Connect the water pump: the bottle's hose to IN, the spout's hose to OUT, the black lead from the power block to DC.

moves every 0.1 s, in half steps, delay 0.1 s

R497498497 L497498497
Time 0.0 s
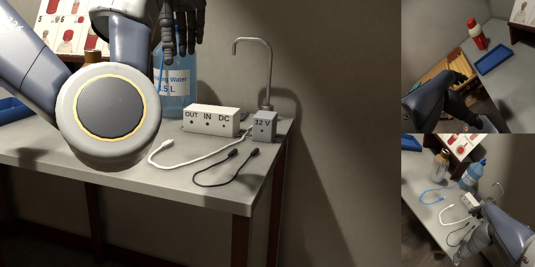C519 R487517403500600500504500600096t515488623i521606624m504606625r487607622l472604602e477524329 L384504442504600502592497461096t515512623i521394624m504394625r487393622l472396602e385477359

Rm500498500
Ri498500500m500481499r500489501l500498501
Ri496500500m500456485r500458494l502476507
Ri495500500m502445462r502437467l506446496
Rm502460457r503451448l507440468
Ri498500500m502484470l505463455
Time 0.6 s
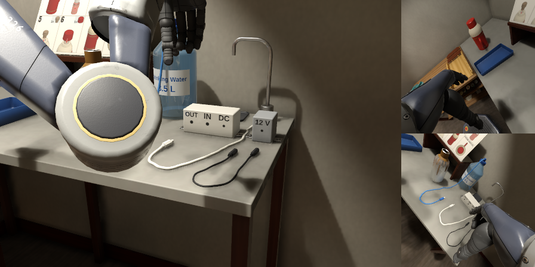C519 R487517402500600500504500600073t515488623i516604624m505547590r489542589l477549596e477524329 L384504442503600501592497461096t515512623i521394624m504394625r487393622l472396602e385477359

Rl501490466
Rm500499494l500500486
Rt500501500i500499500m500500495r500500495l500501494
R496502501500504500500t500509501i500491501m500500497
R494506505501508501500t500514501i500488501
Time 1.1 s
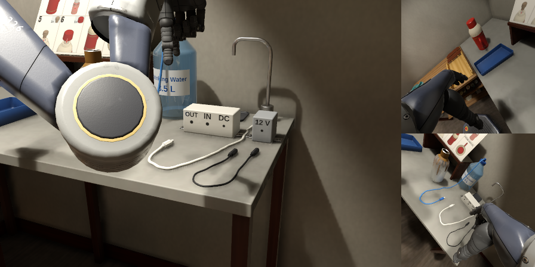C519 R487517403500600500505500600067t515491624i515602625m506544575r490540567l479539560e477525329 L384504442503600501592497461096t515512623i521394624m504394625r487393622l472396602e385477359

R488512511501516504500t500514499i500485495
R484520518501526507500t500512493i500486489
R479528525501532507500t500513485i500487483
R478530526501534507500t501510485i501489488
R478530526504534507500t501511489i501490494
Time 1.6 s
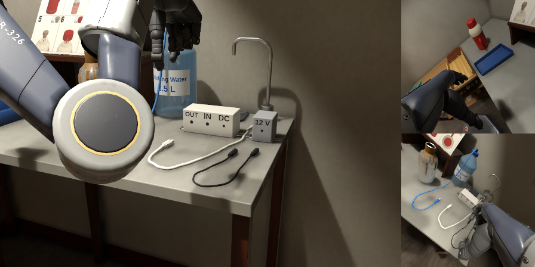C519 R483523408494600501529500596032t516514611i516577609m506544575r490540566l479539560e473530332 L384504442503600501592497461096t515512623i521394624m504394625r487393622l472396602e385477359

R478530526504536507500t500506497i500501500
R478530526504536507500t500509497i501494497m500500498r500501498l500500498
R478530526504536507500t500503499i500496500m500500499r500501500l501500500e478524512
R478530526505536506500t501502499i501495500e475524512
R478530526505534506500m500500501r500500501l500500501e474526516
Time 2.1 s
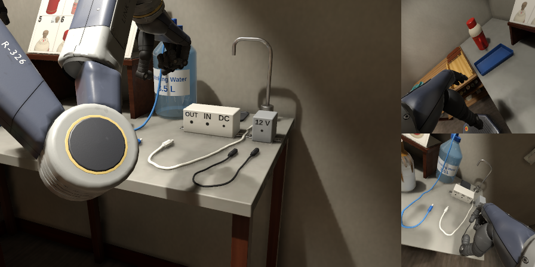C519 R477532416488599509560500580019t516523606i517570607m506544573r490541566l479539560e467537336 L384504442503600501592497461096t515512623i521394624m504394625r487393622l472396602e385477359

R478530526507534507500t500502500e472526517
R478532526508536506500t500508498i501491497m500500499r500500499l500500499e472524517
R476532524507536505500t501516494i503483492m500500497r500500497l501500497e471524519
R476530524507536505500t500499501i499502501m500500501r500499500l501500500e469522520
R476530524507536505500m500500502r500500501l500500501e471518519
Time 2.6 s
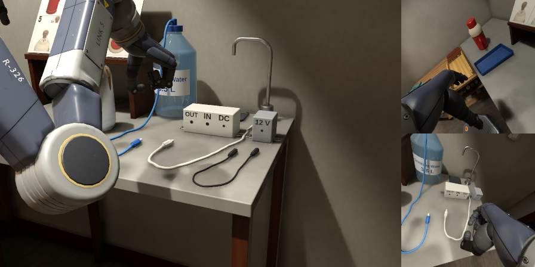C519 R471541424487597519583500556002t517534603i519558603m506544572r490540564l479539558e459544341 L384503442503600501592497461096t515512623i521394624m504394625r487393622l472396602e385477359

R476532524508536503500
R476532524508536503500
R478530526508536503500i500501500
R478530526507536502500
R475532526508534500500
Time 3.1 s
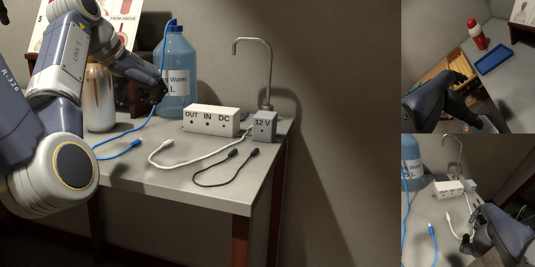C519 R465550432492595530597500524016t517525607i517569608m506544574r490540566l479539559e451548347 L384504442503600501592497461096t515512623i521394624m504394625r487393622l472396602e385477359

R475532526510534502500
R475530526510536502500e492502529
R476530524510536499500e496498534
R476530524509536498500
R475532526507536499500
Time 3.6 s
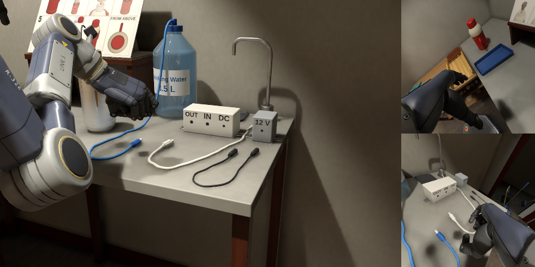C519 R459559440504592539600499491016t517525607i517569608m506544574r490540566l479539559e447549355 L384504442503600501592497461096t515512623i521394624m504394625r487393622l472396602e385477359

R476532527510534499500
R480534526509530498500
R485534525506526497500
R491528519504518499500
R495524513503508500500
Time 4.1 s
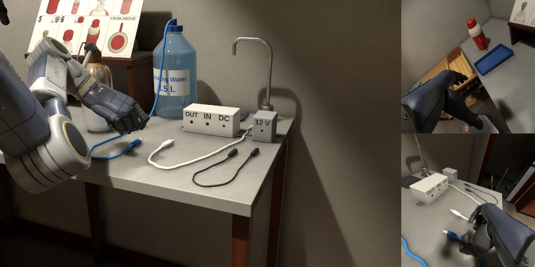C519 R455569447516589542594499465016t517525607i517569608m506544574r490540566l479539559e444547365 L384504442503600501592497461096t515512623i521394624m504394625r487393622l472396602e385477359

R498514507
hold
R499498499
hold
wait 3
R497498497
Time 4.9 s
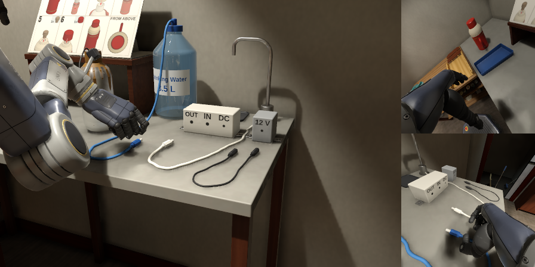C519 R455571448516589542593500465016t517525607i517569608m506544574r490540566l479539559e443547365 L384504442503600501592497461096t515512623i521394624m504394625r487393622l472396602e385477359

hold
R497496497
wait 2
R498508504
R500520508
R501532516
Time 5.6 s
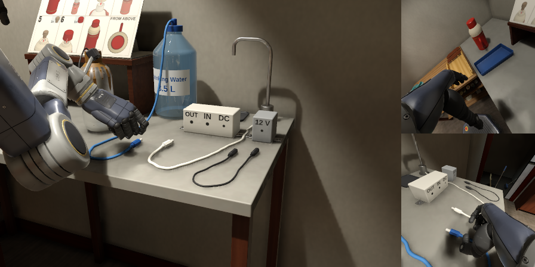C519 R455572449516589542594500465016t517525607i517569608m506544574r490540566l479539559e443548365 L384504442503600501592497461096t515512623i521394624m504394625r487393622l472396602e385477359

R502538520e502494511
R502536520e504492513
R501530516
R500522508
R498512504
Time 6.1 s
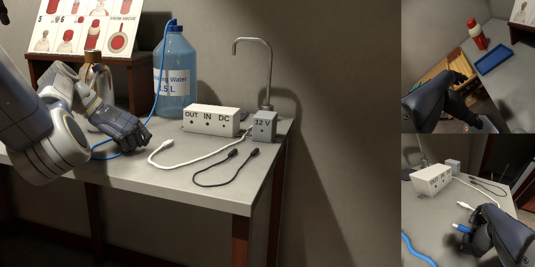C519 R456582454516589542593500464016t517525607i517569608m506544574r490540566l479539559e443546368 L384504442503600501592497461096t515512623i521394624m504394625r487393622l472396602e385477359

R499504501
hold
hold
Rt501504500i501496500
Rt501505500i501495500
R499500499500502500500i500495500
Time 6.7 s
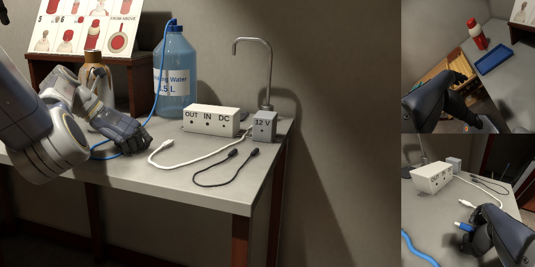C519 R456583455516589542594500465014t517527606i518567608m506544574r490540566l479539559e443546368 L384504442503600501592497461096t515512623i521394624m504394625r487393622l472396602e385477359

Ri500495500
Ri500495500
Rt500502500i501495500
Rt500503500i501495500
Rt500504500i501495500
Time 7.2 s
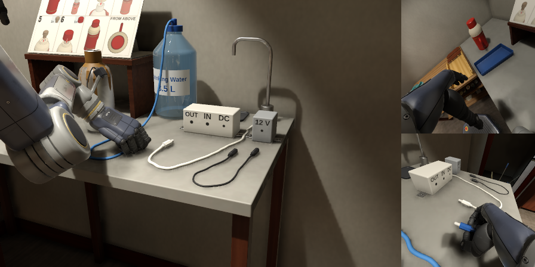C519 R456583455516589542593500464005t518531607i518560608m506544574r490540566l479539559e443546368 L384504442503600501592497461096t515512623i521394624m504394625r487393622l472396602e385477359

Rt500500499i500499499
Rt500503497i500496497m500500498r500500498l500500499
Rt500506497i501494496m500500497r500500497l501500497
Rt500504498i501496498m500500497
R499494499t500502499i501496499m500500497r500500497l501500497
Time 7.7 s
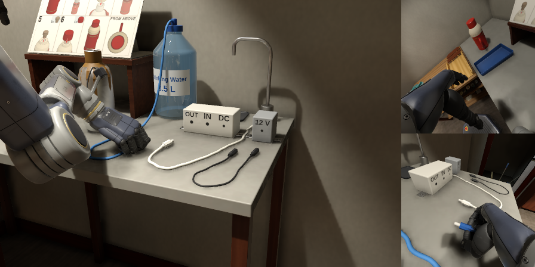C519 R456583455516589542593500464003t518533606i518559607m506544572r490540564l479539558e443546368 L384504442503600501592497461096t515512623i521394624m504394625r487393622l472396602e385477359

R499484499m500500497r500500497
R504470499m500500497l500500498
R523456501m500500497r500500497l500501498
R547450503
R572466507m500501498r499501498l500501499e531482504
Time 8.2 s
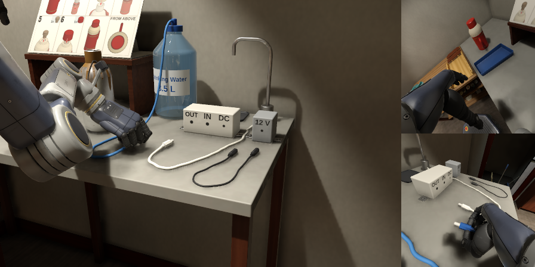C519 R460576455516589542593500464003t518533606i519559608m506544567r491540560l479540554e445545369 L384504442503600501592497461096t515512623i521394624m504394625r487393622l472396602e385477359

R592488511500502500500e535482503
R599498510e532482503
R597498511501502499500t500502499m500500499r500501499l500501499e528482504
R592498511501502499500t500503498i501494497e527478508
R584500512t500504498m500500498r500501498l500501499e525476512
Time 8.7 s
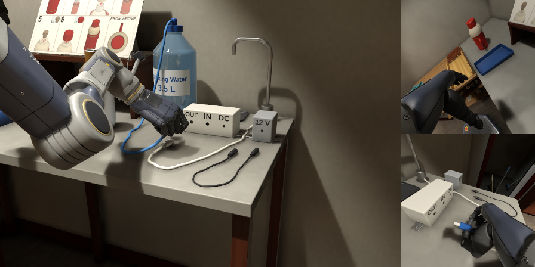C519 R485574459517589542593500462004t518533606i519559608m506545565r490541558l478541553e454540370 L384504442503600501592497461096t515512623i521394624m504394625r487393622l472396602e385477358

R566504521t500505498i501493497l500500499e520474522
R546508526t500506497i501492496m500500498r500501499l500500499
R523508525r500501499
R509506519
R502502509t500505497i501493496
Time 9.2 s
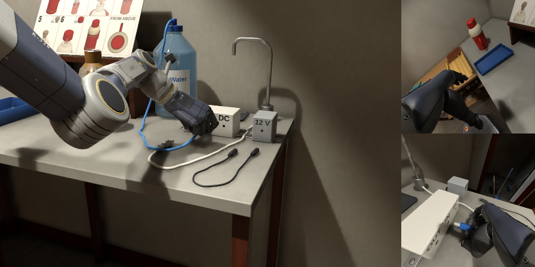C519 R499576466517589542593500462003t518533606i519559608m506545563r490543556l478541551e456534376 L384504442503600501592497461096t515512623i521394624m504394625r487393622l472396602e385477358

Rt500503499i501495498
Rt500502499i501496498m500500501
Rr500500501
R496498498500502500500m500500502l501500501
R497498503
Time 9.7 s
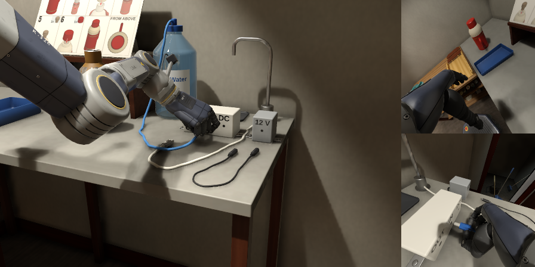C519 R500576466517589542592500462004t518533606i519559608m506545564r490543557l478541551e456534377 L384504442503600501592497461096t515512623i521394624m504394625r487393622l472396602e385477358

R498498504
R501498504
R501498504
R500498506
R501496507
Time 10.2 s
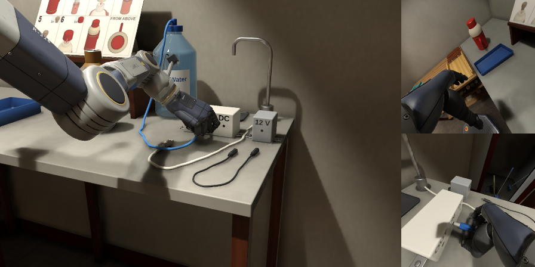C519 R500577468518589542592500461004t518533606i519559608m506545565r490543557l479541552e456532379 L384504442503600501592497461096t515512623i521394624m504394625r487393622l472396602e385477358

R501496507
R500498506
hold
hold
R499496501t501503498i501494497m500500499
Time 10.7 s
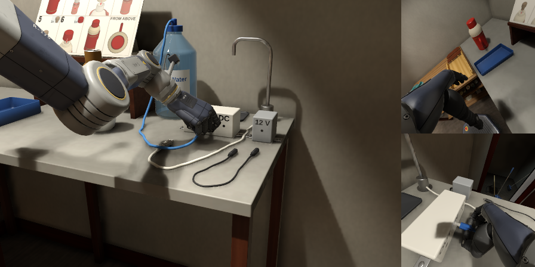C519 R500576469518589542592500461004t518533606i519559608m506545565r490543557l479541552e456531380 L384504442503600502592497461096t515512623i521394624m504394625r487393622l472396602e385477358

Rt501504498r500500499l500500499
R499496501t501506497i501492496
R500496506t501512494i502487493
R500494511t502517491i503483489
R498492515m500500499
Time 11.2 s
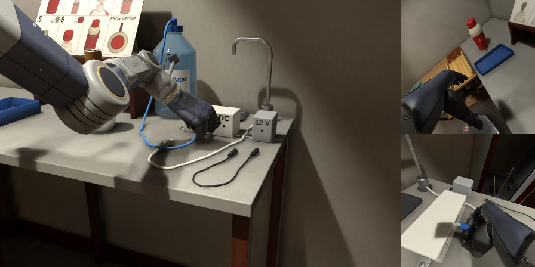C519 R501576470518589541592500461002t517534605i518559607m506545564r490543556l478541551e456531382 L384503442503600502592497461096t515512623i521394624m504394625r487393622l472396602e385477359

R496492520t503517491i504482489
R496494520 L497500500
R495492521
R495492524
R497492527
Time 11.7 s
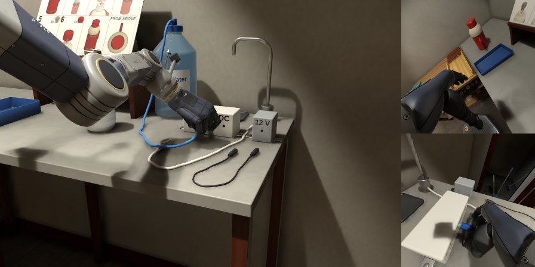C519 R501576472518590541592500460002t516535605i518559607m506545563r490543556l478541551e455528385 L384503441503600502592497461096t515512623i521394624m504394625r487393622l472396602e385477359

R499494525
R502494523
R500494511
R497494503
R499496499
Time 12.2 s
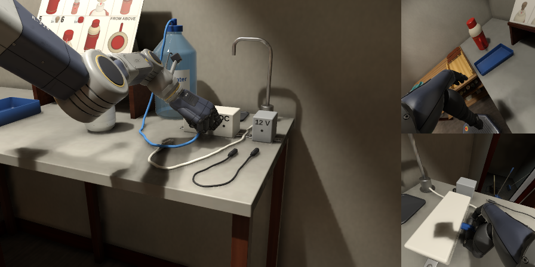C519 R501576473518589541592500460002t515535605i518559608m506545563r490543556l478541551e455528385 L384504442503600501592497461096t515512623i521394624m504394625r487393622l472396602e385477359

R497496497
hold
R499496501
hold
hold
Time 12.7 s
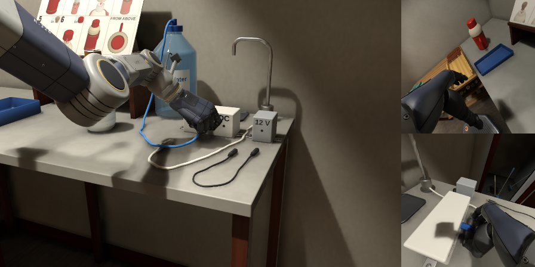C519 R501576473518589542592500461002t516535605i518559608m506545563r490543556l478541551e455529384 L384504442503600501592497461096t515512623i521394624m504394625r487393622l472396602e385477359

hold
Rt503512494i503486493
Rt501504498i501495498
Rt500499500i500501500
R499498501t500498500i500502499
Rt500496501i500502499
R499498499t500495501i500503500
Rt501495500i499504500m500499505r500499502l500499501
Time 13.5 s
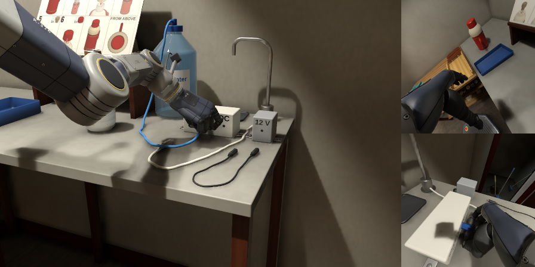C519 R502576473518589542592500461007t515531606i518562608m506545563r490543556l478541551e455529384 L384504442503600501592497461096t515512623i521394624m504394625r487393622l472396602e385477359

Rt501498500m500500506r500498507l500498505
R497496494t502500500m500500506l500499504
R495484491m500500506r500499503
R491468484m500499505r500500502l500500502
R479448468r500500502
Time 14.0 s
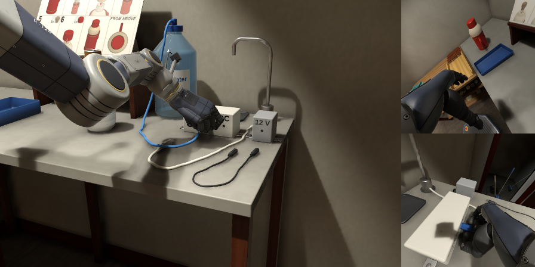C519 R501574472518589542592500461011t517529606i517566608m506544572r490540563l478540556e456530382 L384504442503600501592497461096t515512623i521394624m504394625r487393622l472396602e385477358

R465440453500502500500e513518464
R443460441500506500500r500500502l501500502
R424488434500508500500
R414506435500510500500
R416510438500510500500l500499501
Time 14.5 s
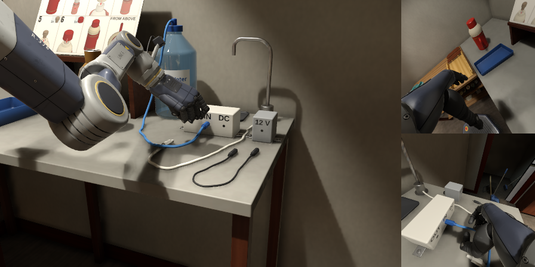C519 R485565456520589541590500456011t518529606i517566608m506543574r490540566l479540559e454539371 L384504442503600501592497461096t515512623i521394624m504394625r487393622l472396602e385477359

R429516449499508501500
R445520461497506500500e480520481
R468524480499504499500e489510491
R489522497
R497512503
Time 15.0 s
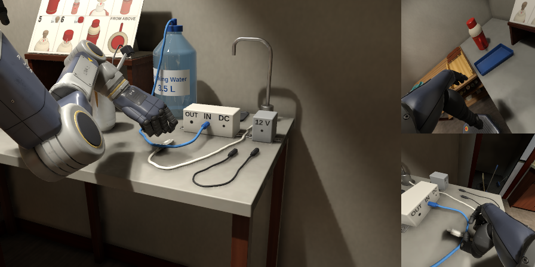C519 R474570448522589540588500452011t518529606i517566608m506543574r490540566l478539559e448545366 L384504442503600501592497461096t515512623i521394624m504394625r487393622l472396602e385477359

R497502500
hold
hold
R496506493499500501500t500499501i500501500
R492516488497502503500
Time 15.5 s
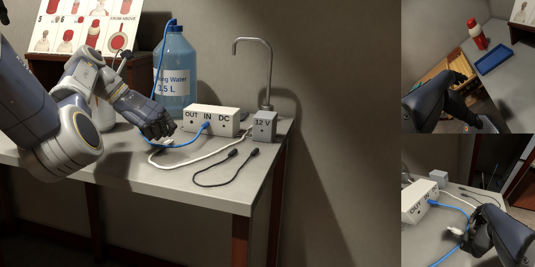C519 R473572448522589539588500452011t518529606i517566608m506543574r490540566l478539559e448545366 L384504442503600501592497461096t515512623i521394624m504394625r487393622l472396602e385477359

R489528483497502503500
R488536484497500503500t500499500
R496538496
R504534507
R509518516
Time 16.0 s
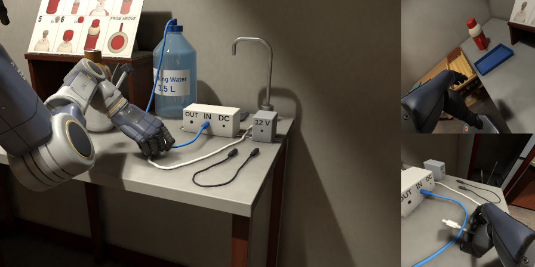C519 R472582446520591537587500452013t517527607i517567608m506543574r490540566l478539559e446547364 L384504442503600501592497461096t515512623i521394624m504394625r487393622l472396602e385477359

R510502520
R508490517
R507486513
R508490514
R509494516
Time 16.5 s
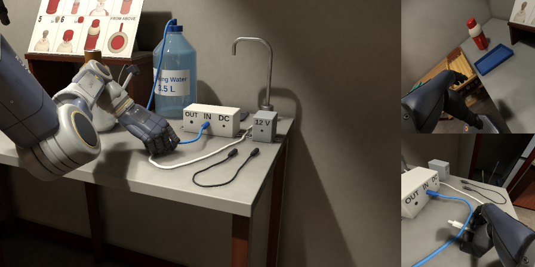C519 R475581452520591537587500451013t517527607i517567608m506543574r490540566l478539559e447544368 L384504442503600501592497461096t515512623i521394624m504394625r487393622l472396602e385477359

R507504513i500499500
R504512507e507492510
R501508501
hold
hold
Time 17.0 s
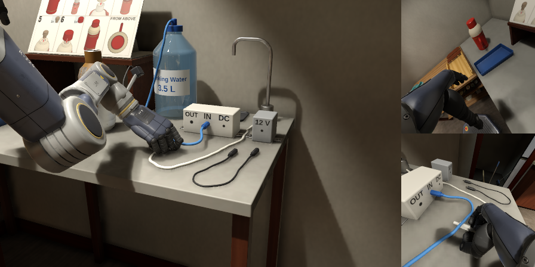C519 R476583453520591537587500451013t518527607i517566608m506543574r490540566l478539559e448543370 L384504442503600501592497461096t515512623i521394624m504394625r487393622l472396602e385477359

hold
Rt500505500i501495500
hold
Ri501495500
Rt500502500i500495500
Rt500502500i500495500
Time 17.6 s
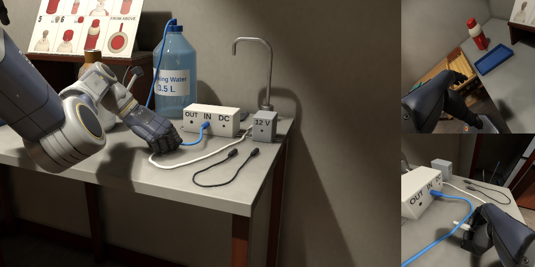C519 R476583453520591537587500451005t518532607i518560608m506543574r490540566l478539559e448543370 L384504442503600501592497461096t515512623i521394624m504394625r487393622l472396602e385477359

Rt500499499i500498499
Rt500504498i501495498m500500499r500500499l500501499
Rt501507496i502492496m500500497r500500497l501500497
R495498491t501508497i502492496m500500497l501501497
R488496481t501508497i501492496m500500497r500500497
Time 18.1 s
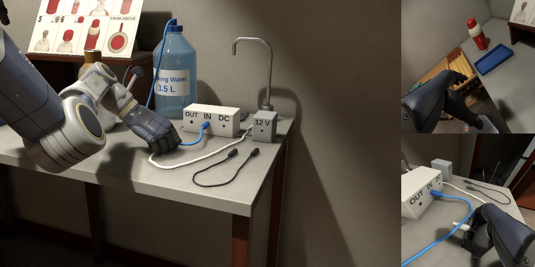C519 R476583453520591537587500452003t518533606i519558608m506543571r490540563l479539557e448543369 L384504442503600501592497461096t515512623i521394624m504394625r487393622l472396602e385477359

R476494462m500500497r500500497l501500498
R466494442m500500497l500500498
R464494438m500500497r500500497l500500498
R470496449
R480490467i502491496m500500497r500501497l500501498
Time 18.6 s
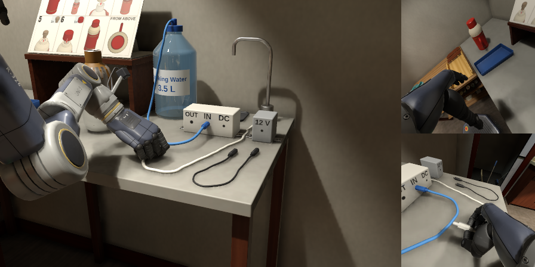C519 R469582440520590538588501452003t518533606i518558608m506543567r491540560l479540554e443550358 L384504442503600501592497461096t515512623i521394624m504394625r487393622l472396602e385477359

R489476483
R496452493499500499500e515492511
R499426496m500501498r499501498l500501498e526484522
R511426515496498496500
R533450548493494490500
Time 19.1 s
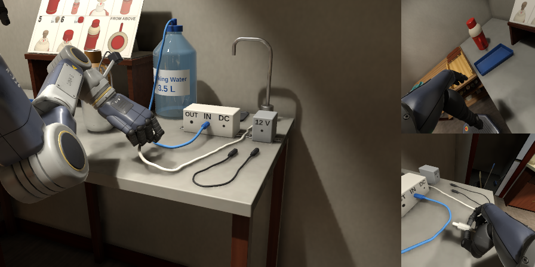C519 R470567440522591536588497453003t518533606i519558608m506544563r490542556l478542551e446548361 L384504442503600502592497461096t515512623i521394624m504394625r487393622l472396602e385477359

R551476573492490486500
R557492583494490484500
R557504583495490486500e522456559
R552516577496490487500e515456557
R543526564498494489500
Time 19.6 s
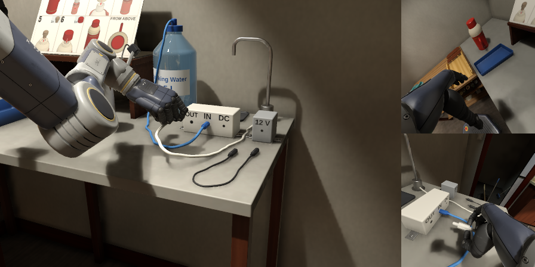C519 R484567461531590533590484461003t518533606i519558608m506544563r490542556l478542551e453536377 L384504442503600501592497461096t515512623i521394624m504394625r487393622l472396602e385477359

R526538546
R513540529
R505532517501498499500
R502516509
hold
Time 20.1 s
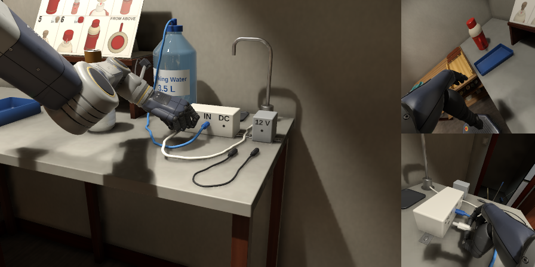C519 R488576469533589533590481462003t518533606i519558608m506544563r490542556l478542551e450532384 L384504442503600501592497461096t515512623i521394624m504394625r487393622l472396602e385477358

R499500499
R497500497
hold
hold
R499498501
R500498506
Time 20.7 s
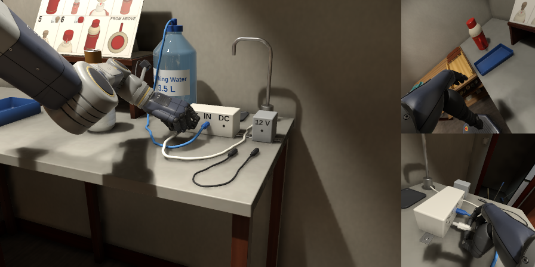C519 R488576469533589533590481462003t518533606i519558608m506544563r490542556l478542551e450532385 L384504442503600501592497461096t515512623i521394624m504394625r487393622l472396602e385477358

R501498507
R500498506
R501496504
R503496506
R501496507
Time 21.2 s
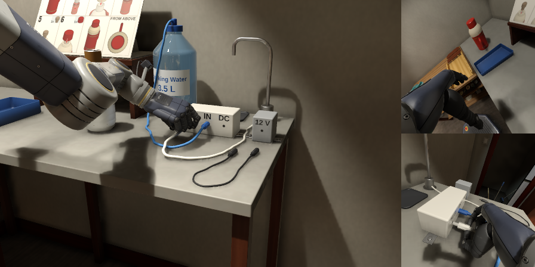C519 R489576472533589533590481462003t518533606i519558608m506544563r490542556l478542551e449530387 L384504442503600501592497461096t515512623i521394624m504394625r487393622l472396602e385477358

R500496506
R498498504
hold
hold
hold
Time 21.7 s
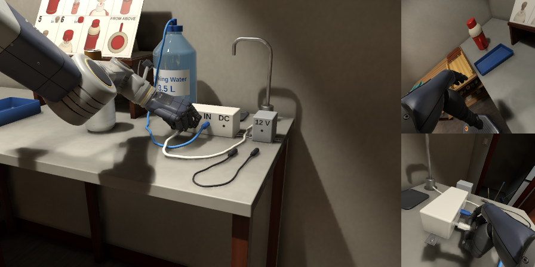C519 R489576473533589533590481462003t517533606i519558608m506544563r490542556l478542551e449530388 L384504442503600501592497461096t515512623i521394624m504394625r487393622l472396602e385477359

R500496506t503512494i502487492m500501500r500501500l500500501
R500494511t503518490i503482488
R498494515
R498494518
R498496518l500500499
